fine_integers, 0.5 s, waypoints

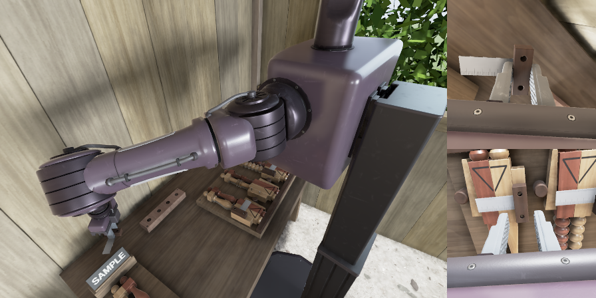R 290 -280 932, 0 0 -100, -17 99 0, 31. L 503 470 880, 12 2 -99, 73 -68 7, 20. Base. Camera -122 496 1546, 58 -56 -59, -72 -69 -6
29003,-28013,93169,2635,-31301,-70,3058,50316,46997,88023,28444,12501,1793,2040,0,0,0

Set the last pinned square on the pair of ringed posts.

28984,-28075,93153,2635,-31302,-76,3058,44598,35813,91563,31645,-251,1067,0,-9,-8,5
